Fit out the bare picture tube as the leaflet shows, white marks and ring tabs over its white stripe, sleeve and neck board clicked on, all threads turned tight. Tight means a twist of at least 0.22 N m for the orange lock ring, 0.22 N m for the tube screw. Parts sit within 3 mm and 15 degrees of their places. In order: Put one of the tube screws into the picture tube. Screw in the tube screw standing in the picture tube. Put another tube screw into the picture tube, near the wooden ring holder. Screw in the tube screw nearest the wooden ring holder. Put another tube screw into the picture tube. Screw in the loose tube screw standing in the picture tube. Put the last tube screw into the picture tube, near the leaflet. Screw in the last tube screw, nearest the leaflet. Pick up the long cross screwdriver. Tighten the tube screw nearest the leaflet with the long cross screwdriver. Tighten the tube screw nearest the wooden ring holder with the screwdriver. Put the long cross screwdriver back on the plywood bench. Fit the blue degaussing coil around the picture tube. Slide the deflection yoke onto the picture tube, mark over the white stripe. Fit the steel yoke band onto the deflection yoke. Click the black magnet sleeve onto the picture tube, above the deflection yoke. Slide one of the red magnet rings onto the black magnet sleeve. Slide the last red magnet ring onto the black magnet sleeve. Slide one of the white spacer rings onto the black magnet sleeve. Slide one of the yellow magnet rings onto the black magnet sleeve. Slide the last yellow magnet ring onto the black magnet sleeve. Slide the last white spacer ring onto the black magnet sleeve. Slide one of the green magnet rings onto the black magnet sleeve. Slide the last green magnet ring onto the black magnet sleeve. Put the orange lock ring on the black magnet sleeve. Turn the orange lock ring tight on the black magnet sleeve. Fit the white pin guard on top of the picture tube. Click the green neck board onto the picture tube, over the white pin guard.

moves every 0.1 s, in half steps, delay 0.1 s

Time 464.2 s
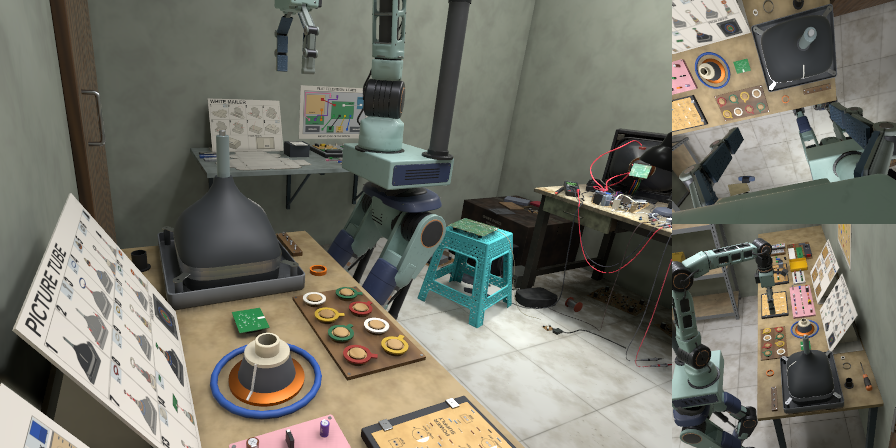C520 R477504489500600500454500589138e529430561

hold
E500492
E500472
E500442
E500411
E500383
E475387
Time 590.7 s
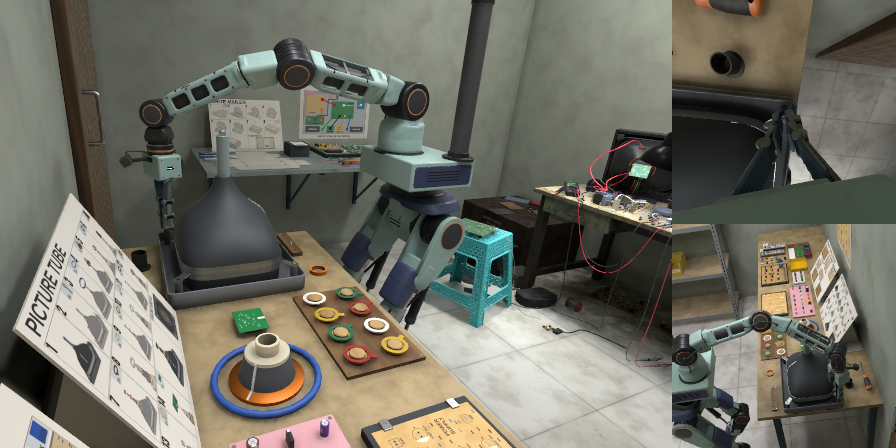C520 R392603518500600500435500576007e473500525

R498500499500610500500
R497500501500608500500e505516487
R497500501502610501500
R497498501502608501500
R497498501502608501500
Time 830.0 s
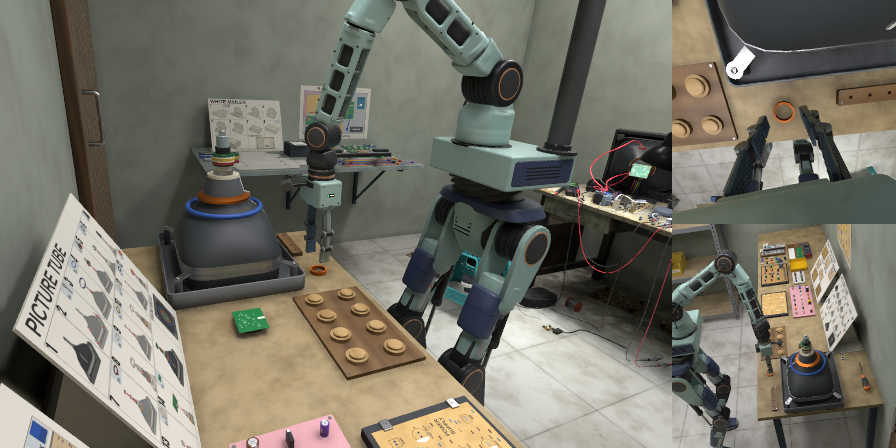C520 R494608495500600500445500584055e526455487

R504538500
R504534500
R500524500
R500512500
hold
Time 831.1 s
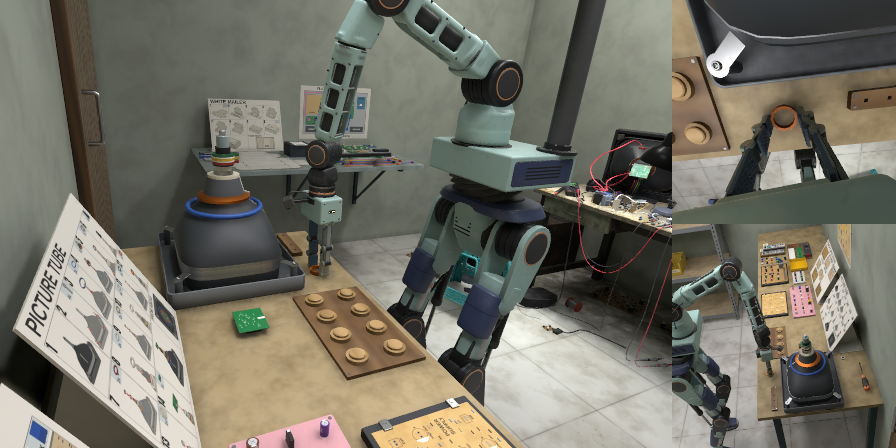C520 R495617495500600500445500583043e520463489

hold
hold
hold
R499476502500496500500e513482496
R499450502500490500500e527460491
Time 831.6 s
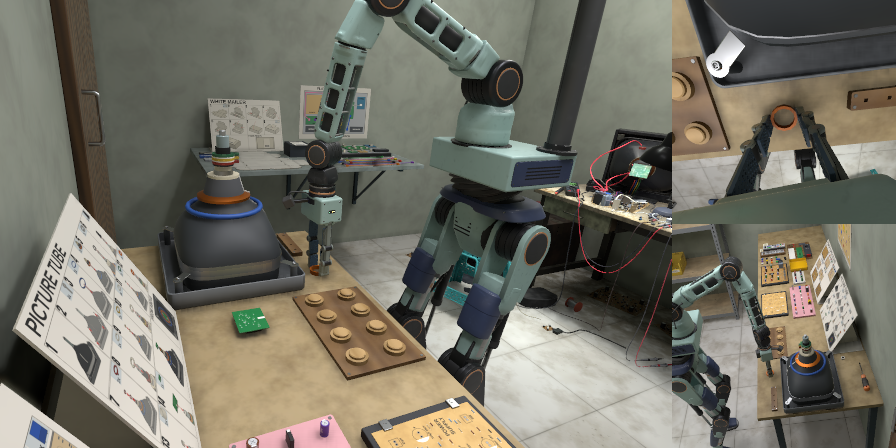C520 R495616496500600500445500583042e520463489

R498426499498484499500e542444488
R496410500500480500500
R493402501500478500500
R491398500501476498500
R488398501501476498500
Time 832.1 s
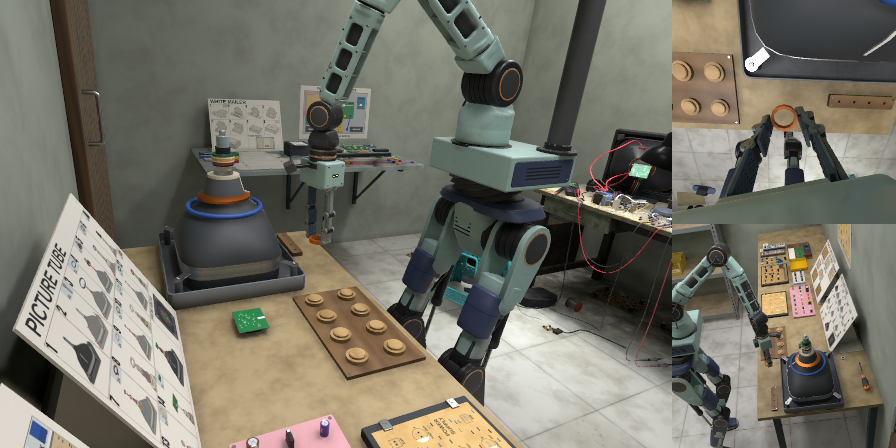C520 R494593496499600499431500572042e532447488

R484398501503476499500
R479400501501476498500
R473400500501476498500e547460513
R466402501501476498500e538468513
R462404501500476500500e529474517
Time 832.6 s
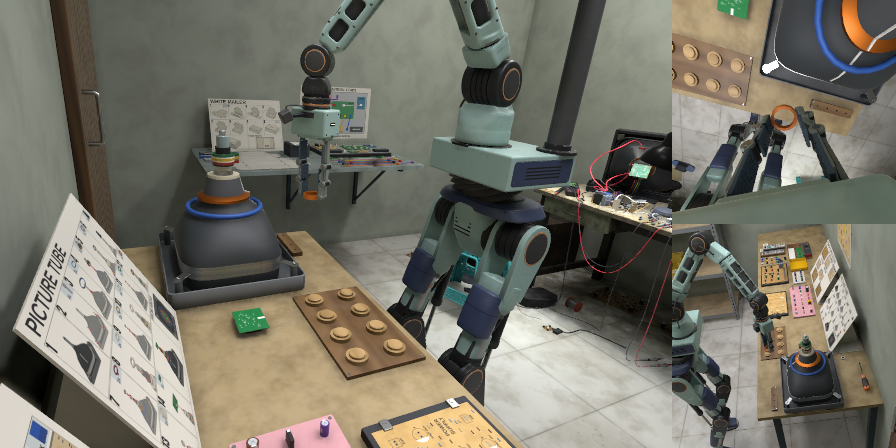C520 R488565496500600500416500555042e547432491

R454408501500476500500
R447412502503474499500
R436416501503476499500
R430424500500476500500
R422432503500476500500
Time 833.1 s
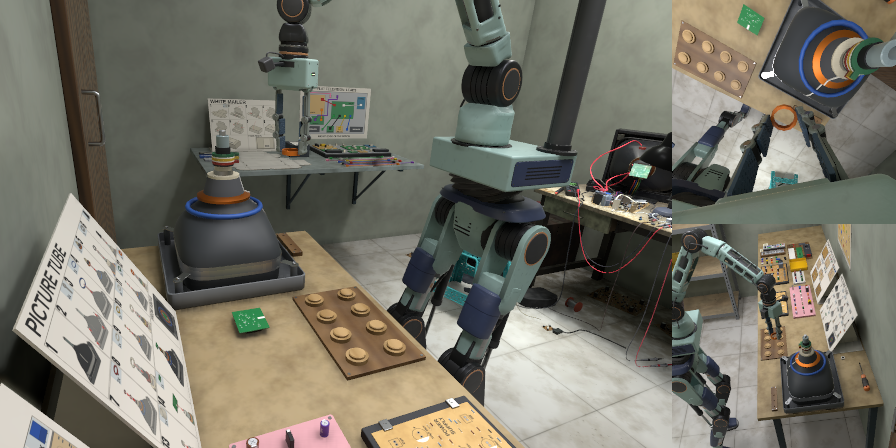C520 R474540496500600500406500534042e551428496

R414440501500476500500
R406456499500476500500
R399470500499476502500
R401486501499476502500
R407498502499478502500
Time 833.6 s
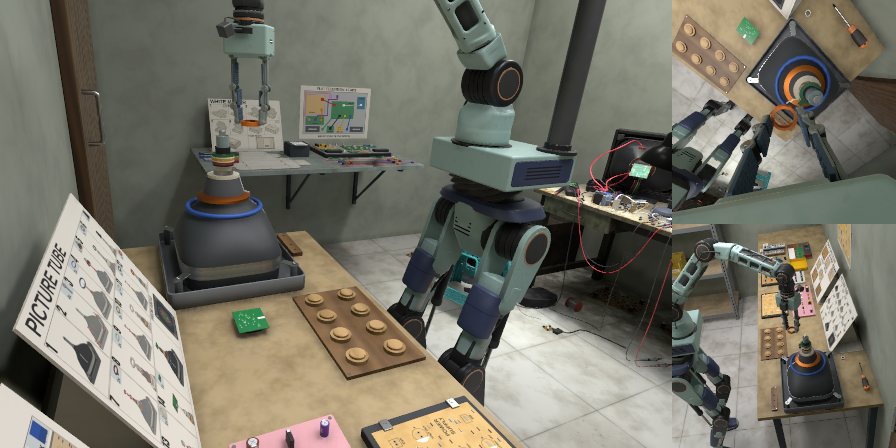C520 R450527496501600501401501512042e537437498

R432510501499484502500
R458514499499490502500
R480510499
R494504499499498502500
hold
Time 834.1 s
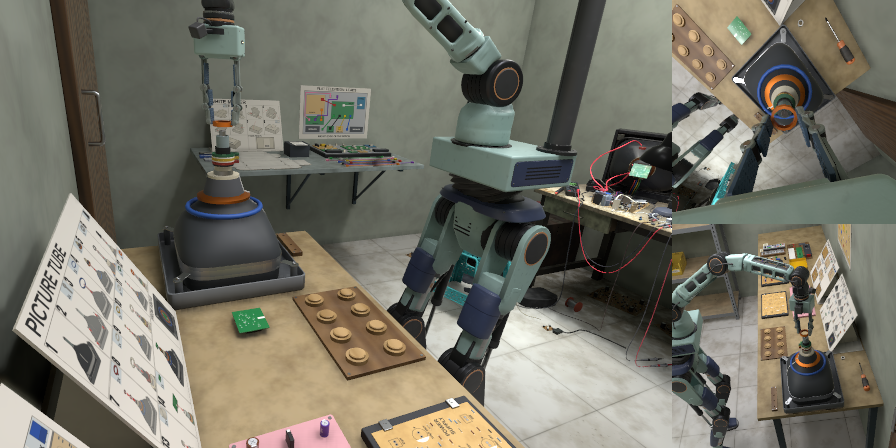C520 R437529496500600500400500501042e524450500

hold
R498520499
R497540496e494514490
R496550498e493516487
R498546499
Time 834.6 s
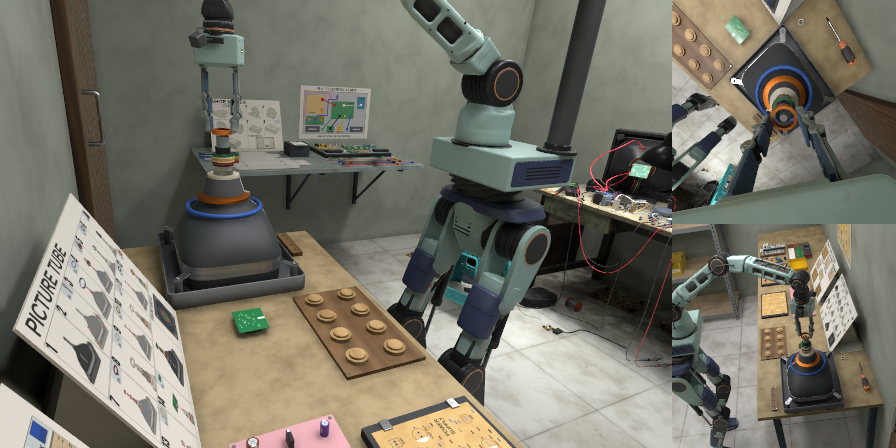C520 R436535496500600500400500500042e523451499

R500534500
R502522501
hold
R500506500
hold
hold
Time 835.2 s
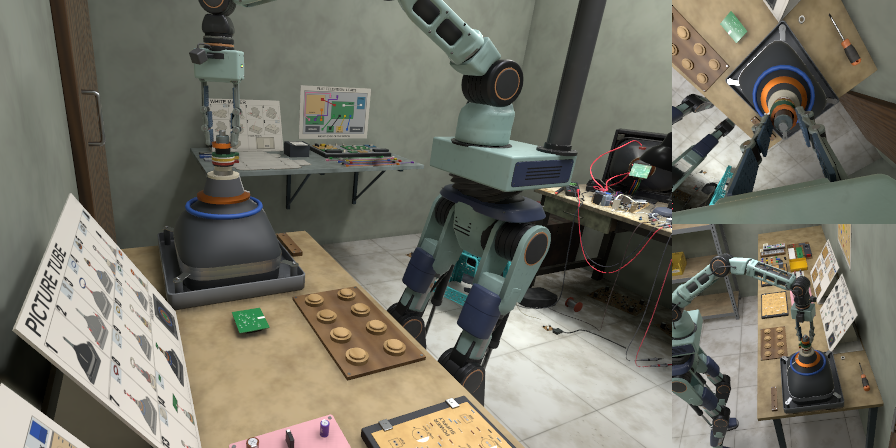C520 R436541495500600500400500500042e522453498

hold
hold
R502506501
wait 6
R504506502
hold
hold
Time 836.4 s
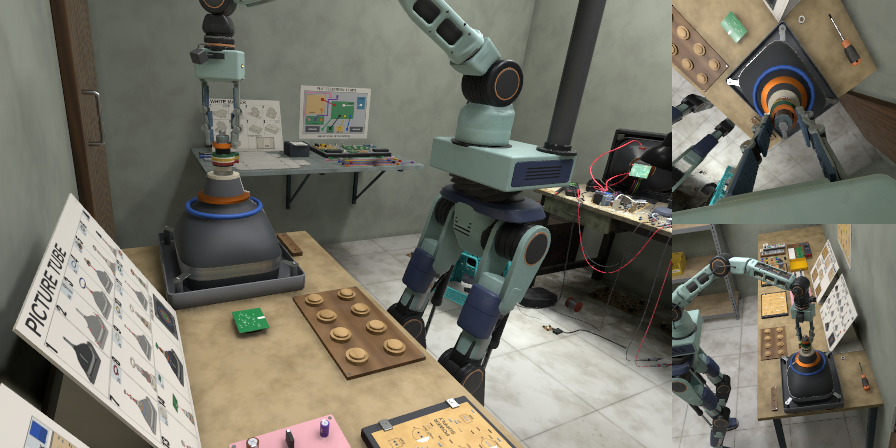C520 R437541496500600500400500500042e522453498

hold
hold
hold
R499508502
R500514500500500500510
R500512500
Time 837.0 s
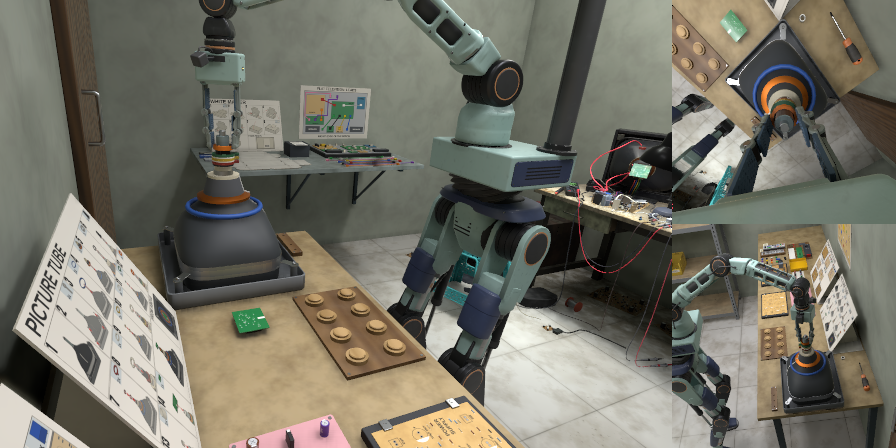C520 R436543496500600500400500500042e522453498

R502506501500508500500
R500500500500544500500
R500498500500580500500
R501500498500596500490
R501500498501600498500
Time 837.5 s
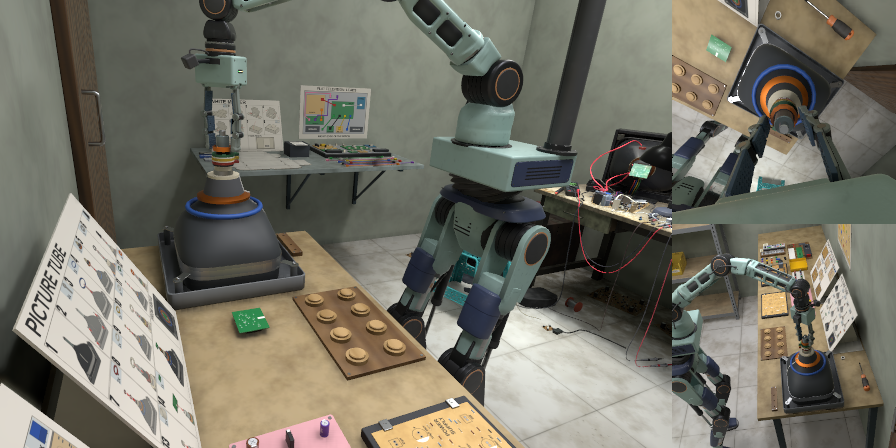C520 R437543496500600500409500541053e522454497

R500500500501600498500e500514478
R501502498500600500500
R500502500500600500500
R500500500500602500500
R500500500500602500500
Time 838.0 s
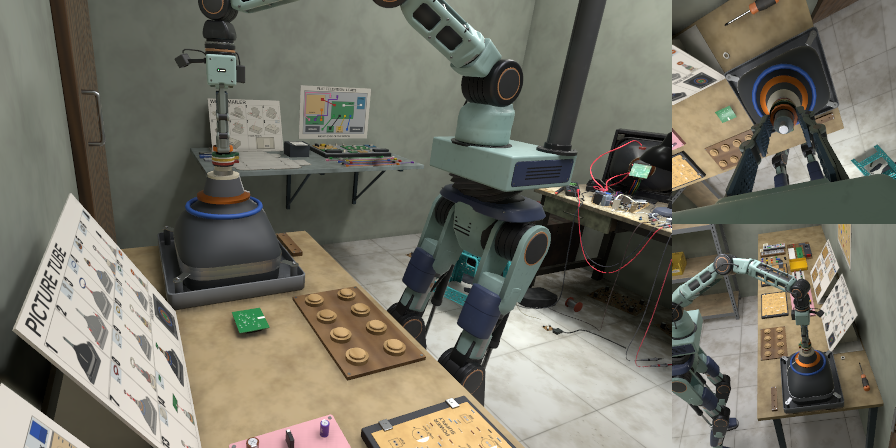C520 R437543496500600500482500598044e523456492

R500500500500602500500e500516478
R500500500501602498500
R500500500503600499500
R500500500502600501500
R500500500500602500500
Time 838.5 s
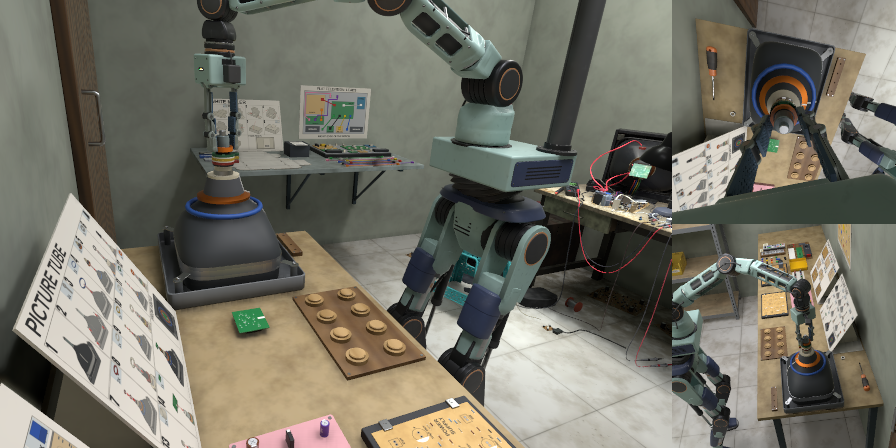C520 R437543496500600500571500570044e523460487

R500500500500602500500
R502500501500600500500e500516482
R501500503501602498500
R502500501501592498508
R502500501502558501500
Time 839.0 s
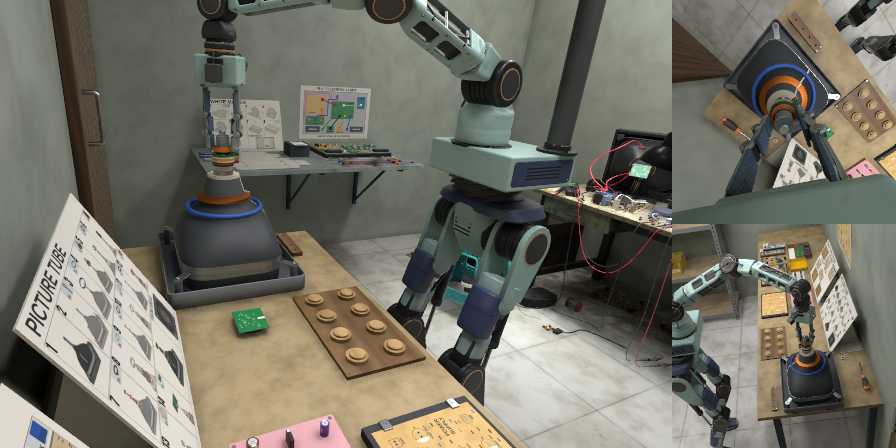C520 R436543496500600499598500482044e523464483

hold
R500500500500502500500
hold
hold
hold
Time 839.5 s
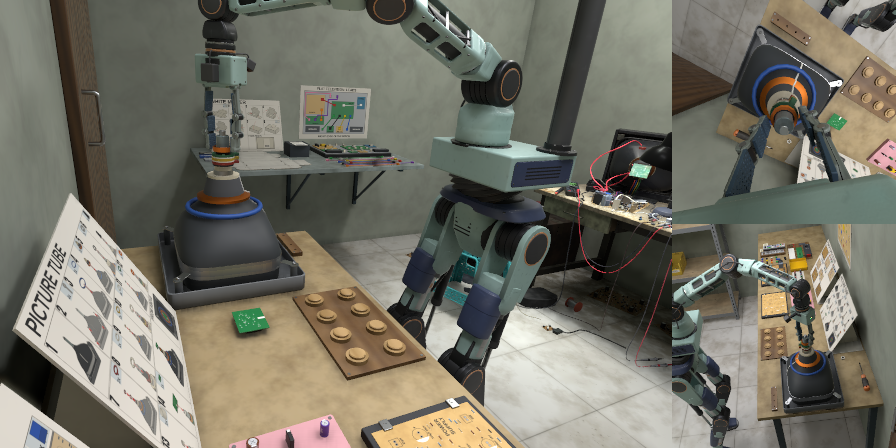C520 R437543496500600500594500465052e523464482

R501500498500456500500
R500500500500412500500
R499500502500396500500e498490513
R499500502500396500500
R501500498500394500500
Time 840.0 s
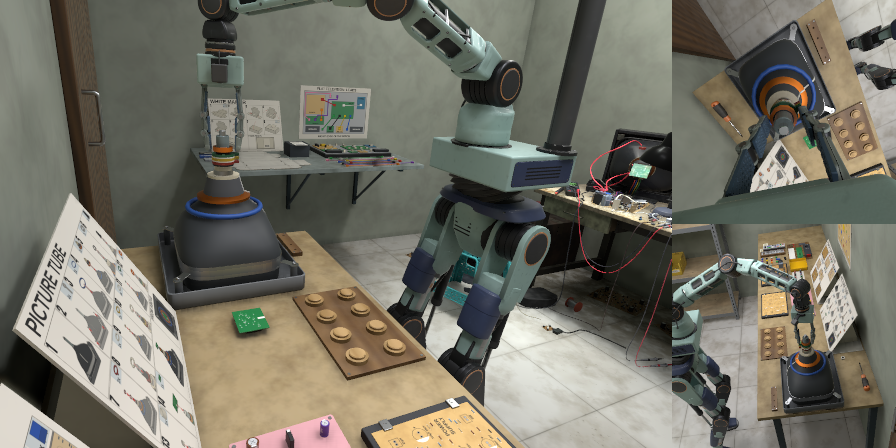C520 R437544496500600500596500527052e523462484

R500498500500396500500
R500500500500396500500e498490513
R500500500500394500500
R500500500500396500500
R499500502500396500500
